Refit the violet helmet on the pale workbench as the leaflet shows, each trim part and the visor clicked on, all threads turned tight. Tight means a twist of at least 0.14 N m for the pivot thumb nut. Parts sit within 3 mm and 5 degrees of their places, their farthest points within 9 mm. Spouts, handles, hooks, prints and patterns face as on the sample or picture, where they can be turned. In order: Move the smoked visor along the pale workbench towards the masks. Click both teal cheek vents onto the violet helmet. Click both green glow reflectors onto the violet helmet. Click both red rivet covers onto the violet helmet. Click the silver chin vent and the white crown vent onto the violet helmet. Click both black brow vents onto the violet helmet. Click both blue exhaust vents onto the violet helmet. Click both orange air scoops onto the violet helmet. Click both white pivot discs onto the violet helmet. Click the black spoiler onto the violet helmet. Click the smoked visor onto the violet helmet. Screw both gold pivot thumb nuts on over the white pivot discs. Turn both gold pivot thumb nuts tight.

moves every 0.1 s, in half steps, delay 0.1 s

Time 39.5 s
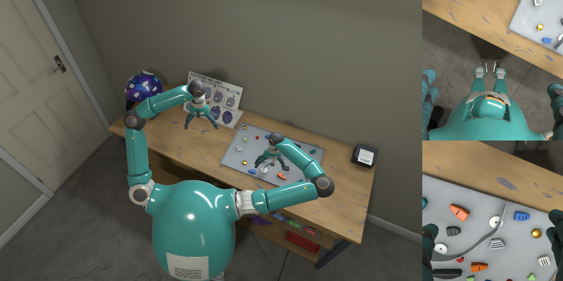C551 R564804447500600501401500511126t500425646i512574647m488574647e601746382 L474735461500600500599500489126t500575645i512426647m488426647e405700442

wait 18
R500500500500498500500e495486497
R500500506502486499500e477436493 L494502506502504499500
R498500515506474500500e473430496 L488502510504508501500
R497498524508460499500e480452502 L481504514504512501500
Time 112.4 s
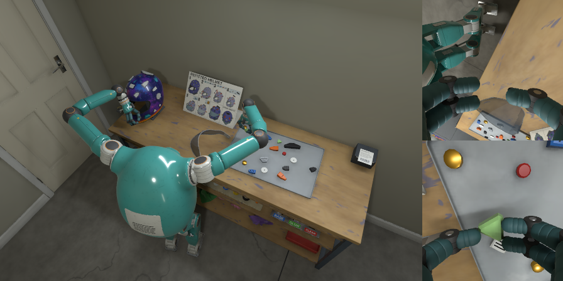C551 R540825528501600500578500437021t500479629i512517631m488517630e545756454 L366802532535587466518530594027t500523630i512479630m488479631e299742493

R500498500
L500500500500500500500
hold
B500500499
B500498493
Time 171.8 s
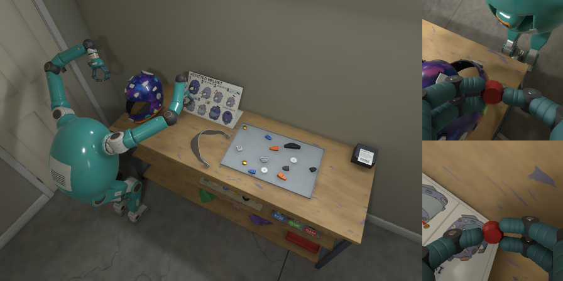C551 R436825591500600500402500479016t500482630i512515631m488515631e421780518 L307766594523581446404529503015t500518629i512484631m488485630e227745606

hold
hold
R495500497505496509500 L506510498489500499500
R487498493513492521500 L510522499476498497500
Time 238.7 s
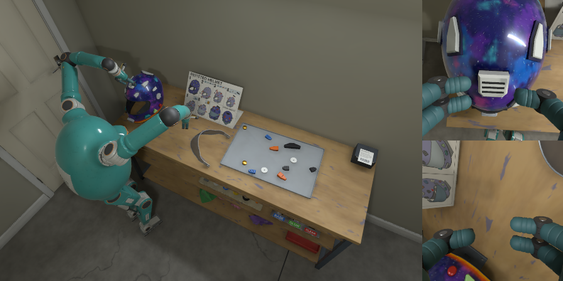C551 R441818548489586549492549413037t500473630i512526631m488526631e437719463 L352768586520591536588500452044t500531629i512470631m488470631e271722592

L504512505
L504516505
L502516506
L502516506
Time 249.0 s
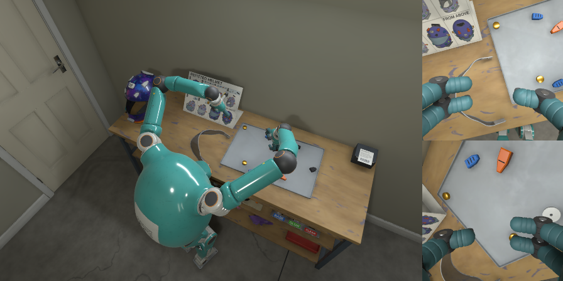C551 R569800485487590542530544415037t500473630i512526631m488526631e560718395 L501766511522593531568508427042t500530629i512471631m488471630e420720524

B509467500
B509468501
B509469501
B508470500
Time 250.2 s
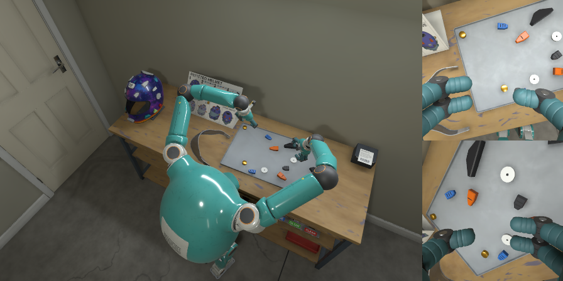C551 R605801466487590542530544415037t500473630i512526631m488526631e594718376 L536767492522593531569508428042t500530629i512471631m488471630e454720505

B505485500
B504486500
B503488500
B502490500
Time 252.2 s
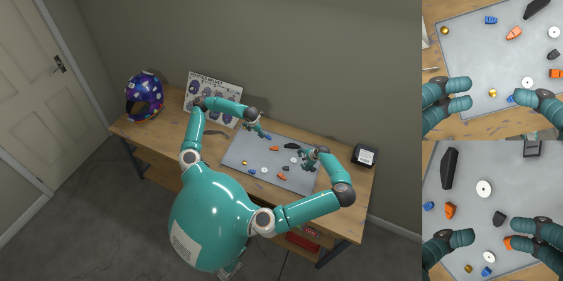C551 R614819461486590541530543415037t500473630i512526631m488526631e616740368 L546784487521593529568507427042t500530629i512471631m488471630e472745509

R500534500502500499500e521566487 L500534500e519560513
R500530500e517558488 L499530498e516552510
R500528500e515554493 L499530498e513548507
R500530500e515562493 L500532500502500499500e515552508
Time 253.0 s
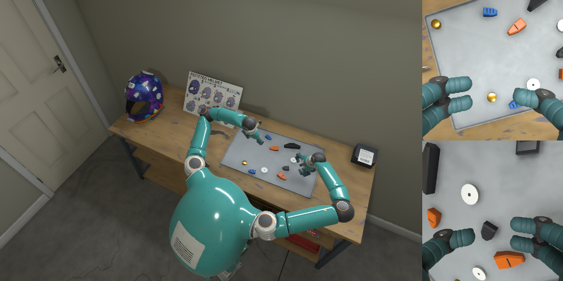C551 R614832461487590542530544415037t500473630i512526631m488526631e623769363 L546798487522593530568508427042t500530629i512471631m488471630e479770513

R501498502 L500498500e504506501
hold
hold
hold
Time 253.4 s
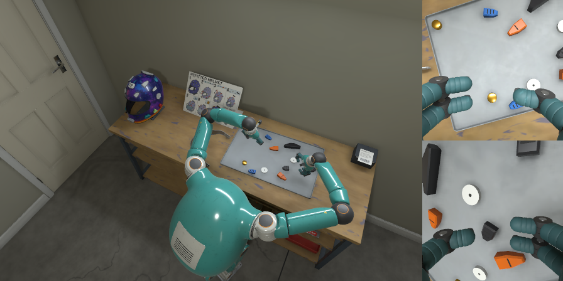C551 R614831462487590542530544415037t500473630i512526631m488526631e624774363 L546797487522593531569508428042t500530629i512471631m488471630e480772514

R506506500496500499500t500499500i500501500 L518512492499508504500t500499500i500501500e508494498
R516508503491500499500 L539526485497516509500t500496499i500503499m500503500e524488490
R525512507487500498500 L561540481494526514500t500498500i500502500m500502500e537482484
R534514508482500497500 L578548475493534519500t500495499i500504499m500504499e551474476
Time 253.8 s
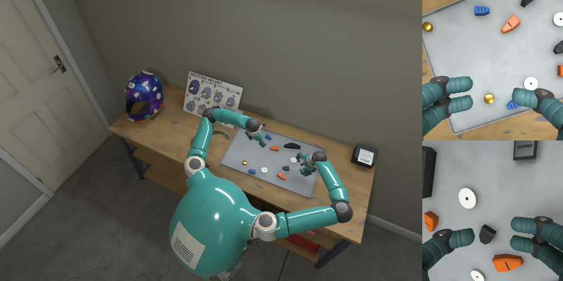C551 R616833462488592538530540413038t500472630i512527631m488526631e624774365 L552801484520594528562510422039t500528629i512472630m488472630e483771513

R538514507478500496500 L590554472491538519500t500501500i500500501m500500501e566480469
R540510506477500495500 L593558469489540518500t500501500e579502465
R542506506477500493500 L595560468489542518500m500499501
R542504506477502493500 L593562469488542516500
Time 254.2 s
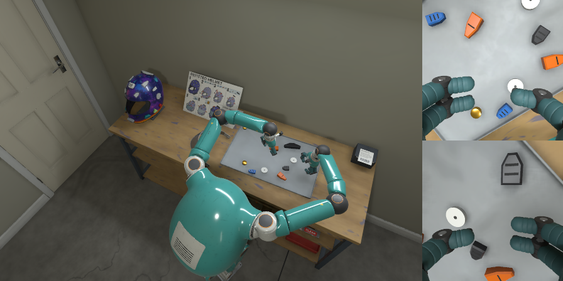C551 R625835463491597522531524408038t500472630i512527631m488526631e623774374 L571813478512598517535512407038t500528629i512473631m488473631e497768506

R542498506479502492500 L593564469488542514500
R541496504480500490500 L591566469487540512500
R537496503482500491500 L581564470487536511500
R530502503485500492500 L567562474488532508500
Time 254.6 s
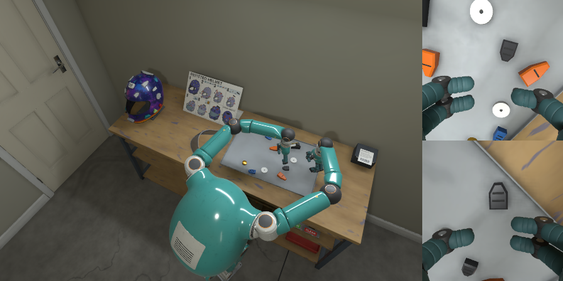C551 R634835463497600506532507405038t500472630i512527631m488526631e619774386 L590827471503600505504505400038t500528629i512473631m488473631e516776495

R520510502490500495500 L545554484493522504500
R509514501 L527544492497512503500
R502510499 L511526496
hold
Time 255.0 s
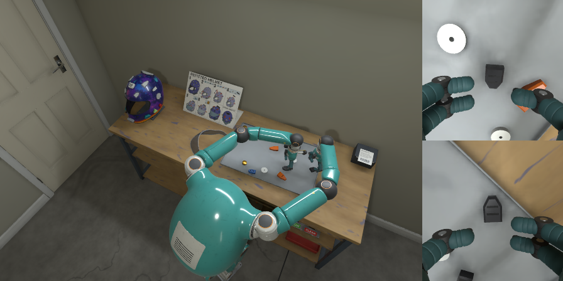C551 R638837463499600500531501405038t500472630i512527631m488526631e617775392 L599838468499600500490500400038t500528629i512473631m488473631e526784485

R498502501 L500500500499500498500
hold
R500502500 L500502500
R501510502 L497516499500502500500
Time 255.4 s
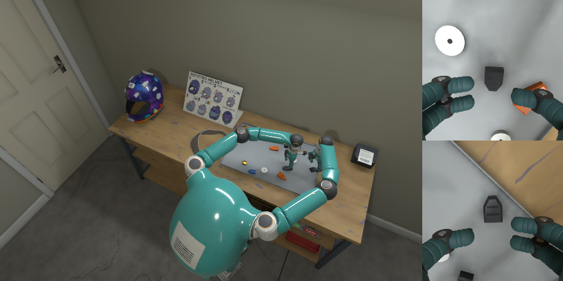C551 R638837464500600501531501405038t500472630i512527631m488526631e617775392 L599838468500600500490500401038t500528629i512473631m488473631e526784485

R501520502 L496530499
R501530504499502498500 L496538499500502500500
R501536504 L497540499500502500500
R499534503 L500536500
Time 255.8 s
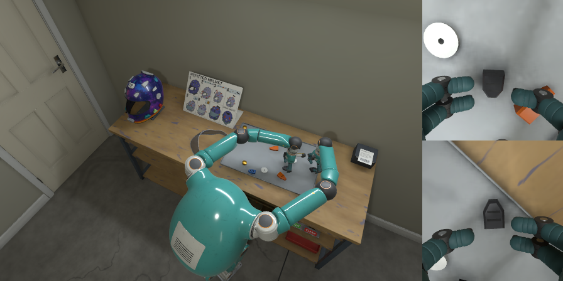C551 R638841464500600500531500405038t500472630i512527631m488526631e617777392 L598844467500600500489500401038t500528629i512473631m488473631e526787486

R500528500 L500528500
R499520498 L499520498
R500514500 L499514498
R502510499 L500510500
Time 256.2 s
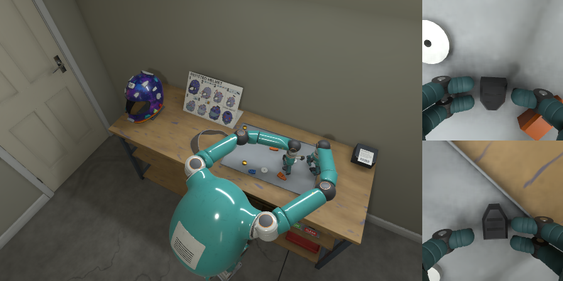C551 R638847464500600500531500405038t500472630i512527631m488526631e617780393 L598850467500600500488500401038t500528629i512473631m488473631e526791486

R500506500
L500502500
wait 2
Rt500506500i500494500m500494500 Lt500494501i500505500m500505500
hold
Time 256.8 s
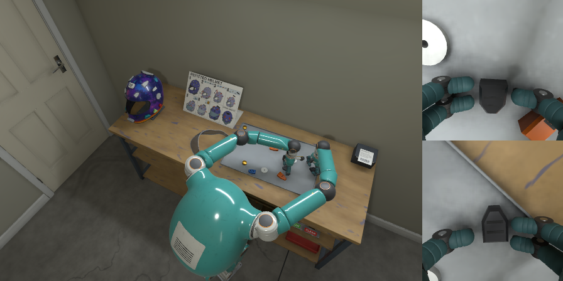C551 R638848464500600500531500405038t500472630i512527631m488526631e617781393 L598851467500600500488500401038t500528629i512473631m488473631e526791486

Lt500495500i500505499m500505499
Ri500494500m500494500 Lt500497500i500505500m500505500
Rt500502500i500494500m500494500 Li500505500m500505500
Li500505500m500505500
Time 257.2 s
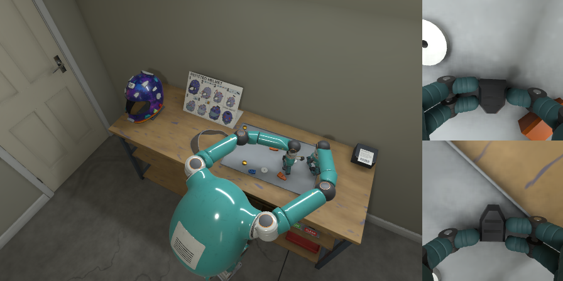C551 R638848464500600500531500405027t500477630i512522631m488521631e617781393 L598851467500600500488500401028t500523630i512477631m488478631e526791486

Rt500501499i500498499m500498499 Lt500500499i500502499m500502499
Rt500502498i500498498m500498498 Lt500494496i500505497m500505497
Rt500504498i500496498m500496498 Lt500488493i500509495m500509495
Lt500487493i500510495m500510495
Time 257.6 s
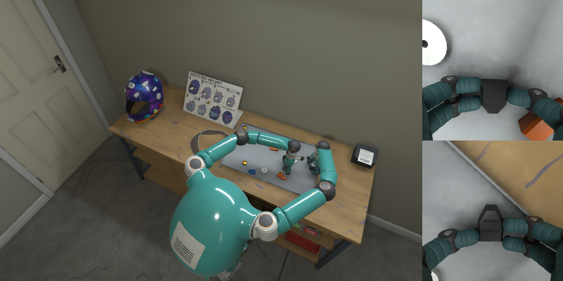C551 R638848464500600500531500405024t500477630i512518631m488518632e617781393 L598851467500600500488500401025t500523630i512481631m488481631e526791486

Lt500487493i500511495m500511495
Ri500497499 Lt500487494
hold
hold
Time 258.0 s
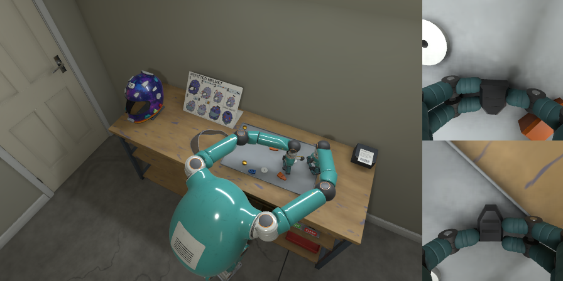C551 R638848464500600500531500405023t500477630i512518631m488517631e617781393 L598851467500600500488500401022t500521629i512482630m488482630e526791486

R500496500 L492480502498492501500
R500488500 L482458508494480500500
R499480503 L461440516487458498500
R497474503t500505498i500497499m500496498 L442432522482436497500
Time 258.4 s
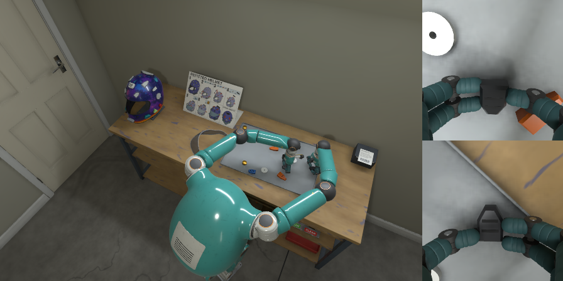C551 R638847464500600500531500405022t500478630i512517630m488517631e617780393 L597847468500600498495498400022t500521629i512482630m488482630e524789488

R494470506 L429430529477422499500
R490470509t500506497i500496499m500495498 L424434530472416505500
R487474512 L424436530469414510500
R485478513t500508497i500495499m500494498 L424438530468416512500
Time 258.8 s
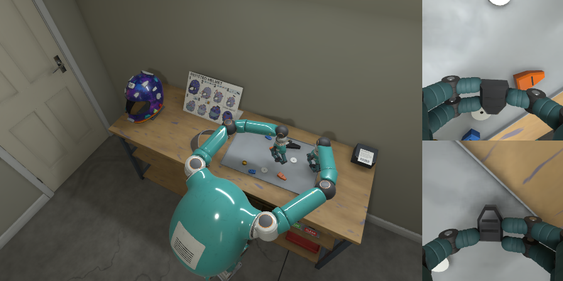C551 R636841465500600500531500405022t500478630i512517631m488517631e616778394 L582832473506598483548482414022t500521629i512482630m488482630e507785503

R482480516 L422440533467416517500e407480544
R481484519t500509496i500494498m500493498 L422440533467416521500
R479490519 L422438533465420523500
R479494521t500510494i500493496m500492496 L422440533465422528500
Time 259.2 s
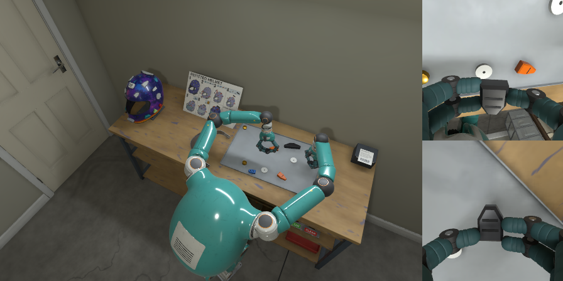C551 R633837469500600500531500405022t500478630i512517631m488517631e614776396 L566818480512593465591475466022t500521629i512482630m488482630e487781513

R479496519 L430444531465430530500
R480498517 L438450528469438527500
R485500513t500511494i500492496m500491496 L450460522476454522500
R490500509 L465472515483468518500
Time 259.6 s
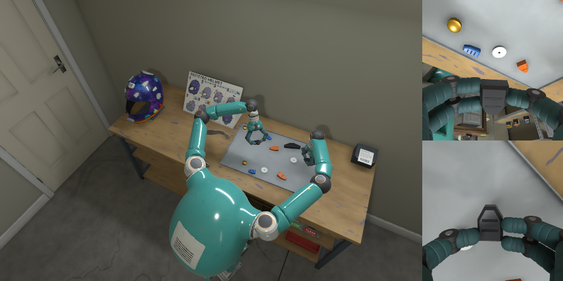C551 R628836473500600500531500405022t500478630i512517631m488517631e612776400 L550806486518585450597493523022t500521629i512482630m488482630e468778517

R495502506t500512493i500491496m500490495 L484486509490484509500
L495496504497496503500
Rt500513492i500490495m500489495
hold
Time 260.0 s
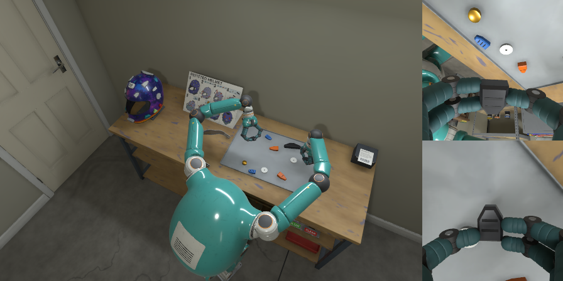C551 R627836475500600500531500405022t500478630i512517631m488516631e611776401 L545802488519582446593504537022t500521629i512482630m488482630e463776517

R502498499t500514491i500489495 L502500499
R502488499502500499500e499486498 L502490499e497484497
R500472500t500515491m500488494e495470497 L500474500e496468495
R498454501e491460499 L497458499e496460495
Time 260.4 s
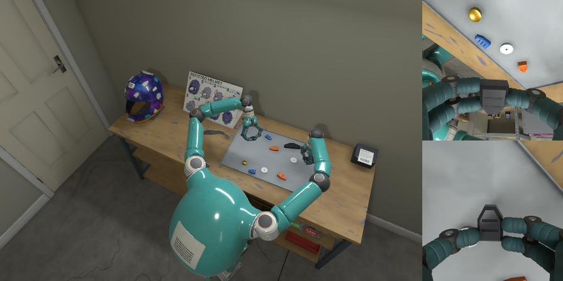C551 R627834475501600501531501405022t500478630i512517631m488517631e611775401 L545800489518582446593504537022t500521629i512482630m488482630e463775516

R500444500e488452502 L499448498502500499500e498450494
R500444500e485450500 L500446500e498446492
R500456500502500499500t500516490i500488494m500487494e488460502 L500456500e498456492
R500460500e486460502 L499458498499500498500e497456490
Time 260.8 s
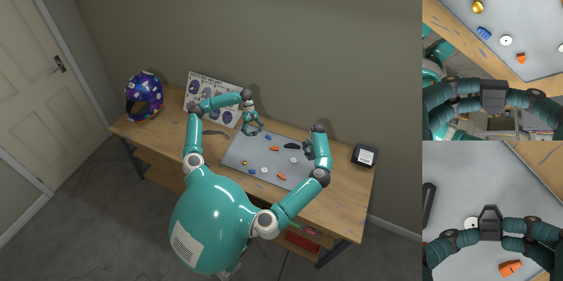C551 R627822475501600502531501405022t500478630i512517631m488517631e608764401 L545788488519582447593503537022t500521629i512482630m488482630e463764515

R500454500e480456504 L499454498e494448489
R498454501e475456508 L500454500e496444487
R500460500e471460509 L500460500e498446486
R500466500e466468513 L500464500e500450485
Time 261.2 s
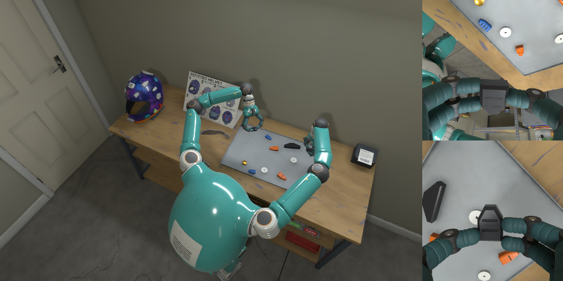C551 R627812475501600502531502405021t500478630i512517631m488517631e604755402 L545778488520582446593502537022t500521629i512482630m488482630e462753512

R500478500498500501500e456478520 L501476502e499454484
R500500500e455496525 L503494503499500503500e502470487
R500516500498500501500e478510517 L503508503
R500512500498500501500e498508507
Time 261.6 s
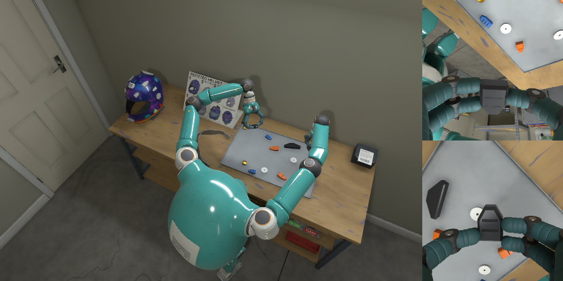C551 R627808474500600501531501405021t500478630i512517631m488517631e595750406 L545774488519582446593503537022t500521629i512482630m488482630e462744509

L500502500
hold
R500492500
B500501501
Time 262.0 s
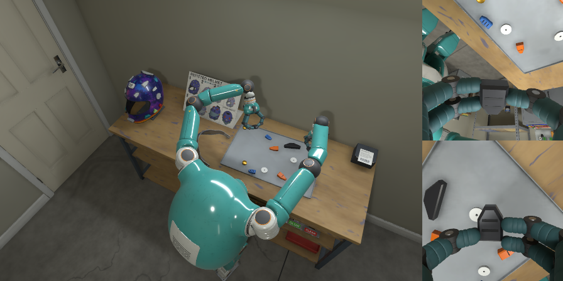C551 R627809474500600501531501405021t500478630i512517631m488517631e595751406 L545775488519582446593503537022t500521629i512482630m488482630e462744509

L501500502 B500504504
B499509509
B498515515
B498520520
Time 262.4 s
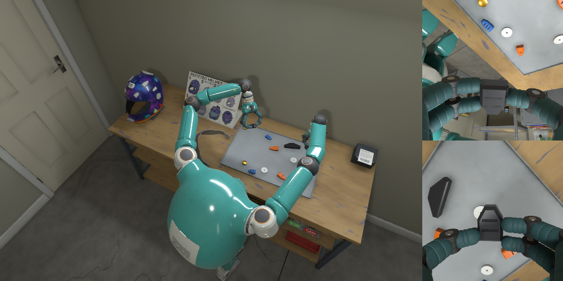C551 R624810478500600501532501405021t500478630i512517631m488517631e593751409 L542775491519582446592503539022t500521629i512482630m488482630e459745510

B498524524
B498527527
B497531530
B496533533
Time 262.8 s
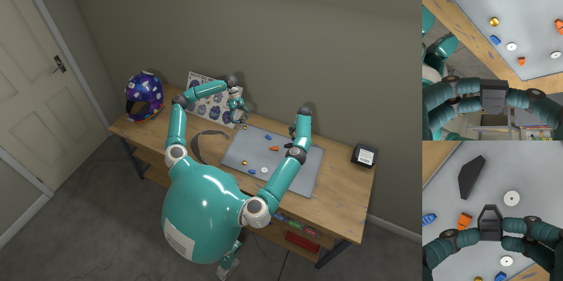C551 R607810496500600501540501408021t500478630i512517631m488517631e583751423 L524775502524582448589503545022t500521629i512482630m488482630e442745514

B496535535
B496536536
B496536536
B496536536
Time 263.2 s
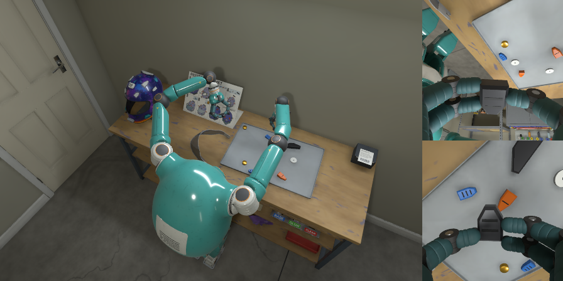C551 R580809517500600501549501413021t500478630i512517631m488517631e565751442 L498775514529582451584503555022t500521629i512482630m488482630e416744517

B496535535
B497532533
B497529530
B497526526
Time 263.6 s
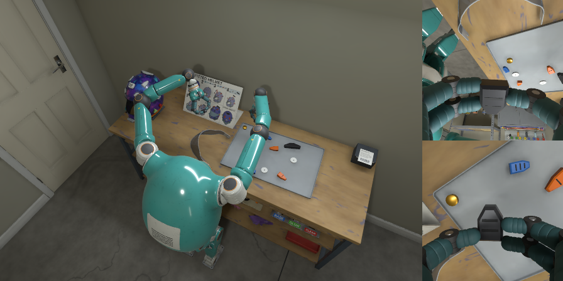C551 R553809535500600501558500419021t500478630i512517631m488517631e546751459 L471775524534582454577503563022t500521629i512482630m488482630e389744518

B498523522
B498518518
B499514514
B499508509
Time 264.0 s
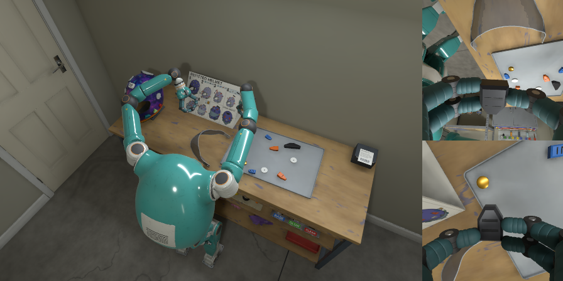C551 R536809545500600501563500423021t500478630i512517631m488517631e532751469 L455775528537582456573503568022t500521629i512482630m488482630e371744517

B500503504
B501503503
B503507507
L499500503498500501500 B504513514
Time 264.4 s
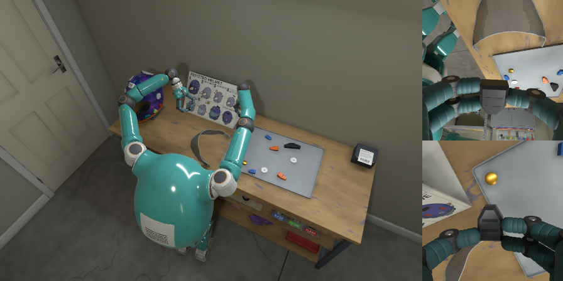C551 R533809546500600501564501423021t500478630i512517631m488517631e528751472 L452775529538582457572503569022t500521629i512482630m488482630e367744517

B505519520
B507524524
B508527528
B509531532
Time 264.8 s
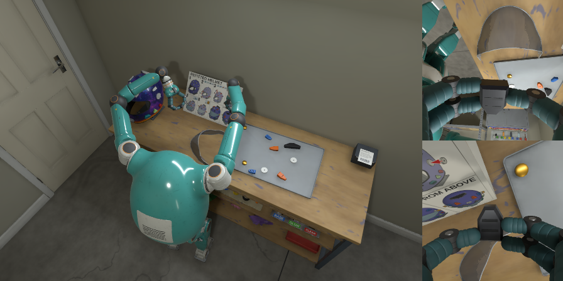C551 R515809558500600501569501428021t500478630i512517631m488517631e518751481 L436775535540582459567504574022t500521629i512482630m488482630e355745517

B510533535
Rt500516489i500489495m500488494 B510535537
B510536539
L499500498 B510536539
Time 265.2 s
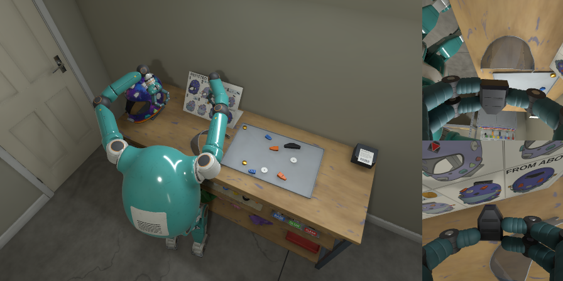C551 R490809573500600501576501435021t500478630i512517631m488517631e498751498 L413775543544582463560504580022t500521629i512482630m488482630e332744517

B510536538
B510534536
B509532534
B508529531
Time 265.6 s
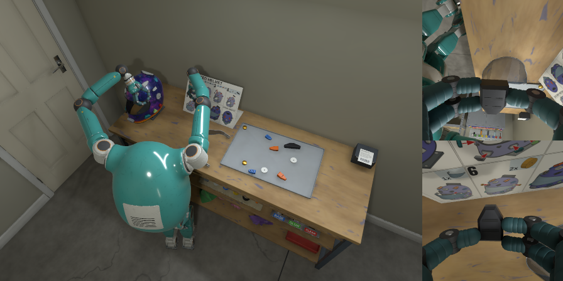C551 R457809587500600501583500444021t500479630i512517631m488517631e473751514 L384775548548582468551504586022t500521629i512482630m488482630e306745513

B507525526
B506520522
B505516517
B504511512
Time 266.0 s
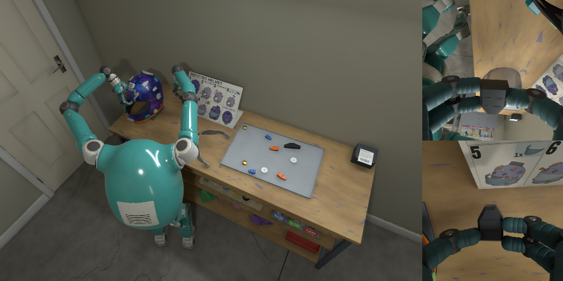C551 R430809596500600501588500452021t500479630i512517631m488517631e455751524 L361775550551582473542504590022t500521629i512482630m488482630e288745509

B502505505
hold
hold
hold
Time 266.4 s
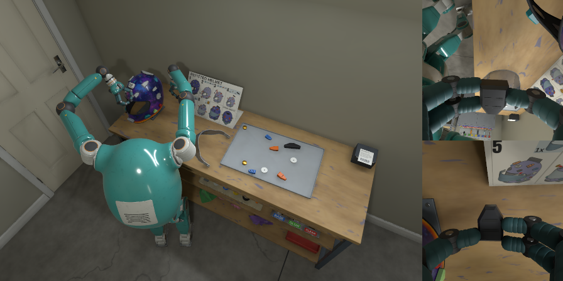C551 R426809597500600501588501453021t500479630i512517631m488517631e450751526 L358775551551582473541504591022t500521629i512482630m488482630e284745508

hold
L496500501500498500500
L494500508493486498500
L490498516486472496500
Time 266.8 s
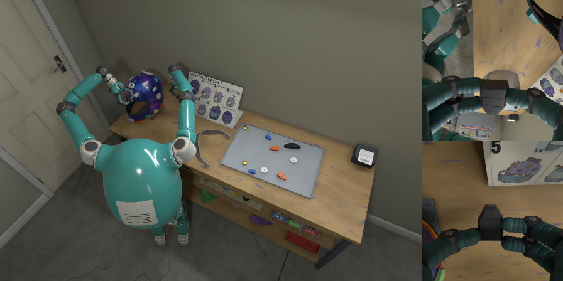C551 R426809597500600501588501453021t500479630i512517631m488517631e450751526 L357775551552582474540504592022t500521629i512482630m488482630e284744508

L481500525479454494500
L471500534474440491500
L465500542469432489500
L461498548469430487500
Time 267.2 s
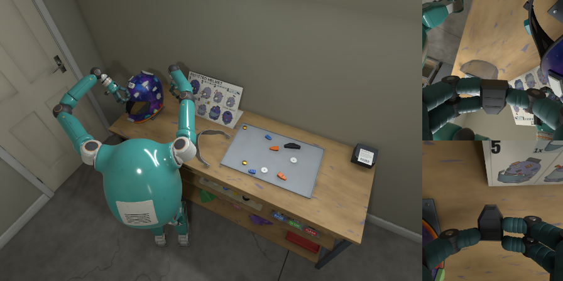C551 R426809597500600501588501453021t500479630i512517631m488517631e450751526 L353775558564575482504520598022t500521629i512482630m488482630e280746505

L455500550466430486500
L449500552465430484500
L444502555465430482500
L442504556467432481500
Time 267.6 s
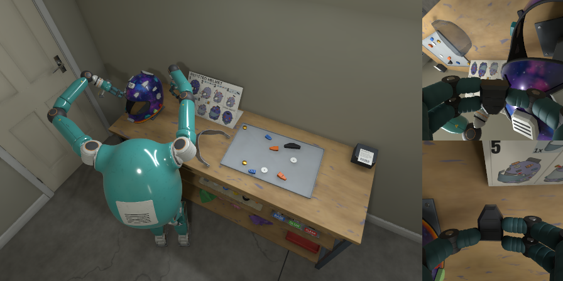C551 R426809597500600501588501453021t500479630i512517631m488517631e450751526 L343774569577564502459546579022t500521629i512482630m488482630e273747499

L447510550469438482500
L454512546474444483500
L472516538481458487500
L490516528486474490500
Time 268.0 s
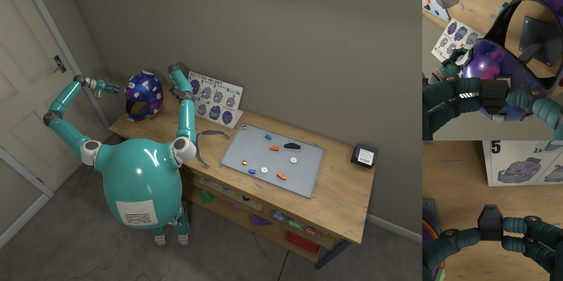C551 R426809597500600501588501453021t500479630i512517631m488517631e450751526 L332777581579557524439567542022t500521629i512482630m488482630e269749494

L500512515494488494500
L502504506
hold
L502498499501500502500
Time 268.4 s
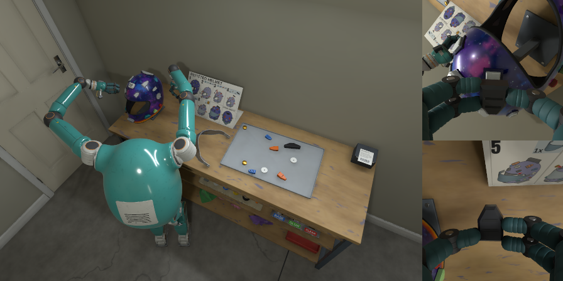C551 R426809597500600501588501453021t500479630i512517631m488517631e450751526 L331778584579555529438571534022t500521629i512482630m488482630e269750494

hold
L500500500
L502502499
L512508505e506494505
L523516512501498502500e510498512
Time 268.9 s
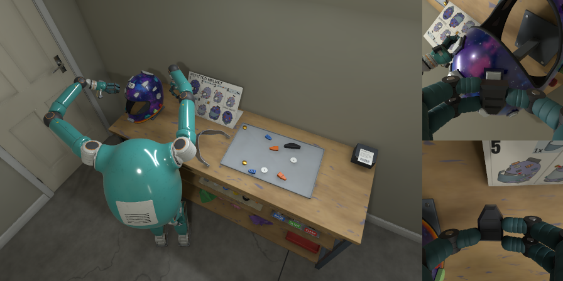C551 R426809597500600501588501453021t500479630i512517631m488517631e450751526 L332778584578555529438570534022t500521629i512482630m488482630e269750494

L526516515e511504513
L523516512500498500500
L518510509500498500500
L513508507
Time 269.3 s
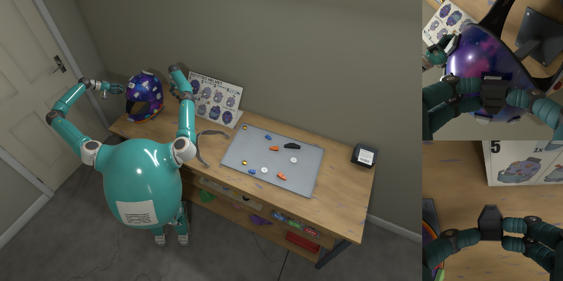C551 R426810597500600501588501453021t500479630i512517631m488517631e450751526 L337782586577556530437570534022t500521629i512482630m488482630e271750497

L509508503
L507506502
L507504502
L505504503
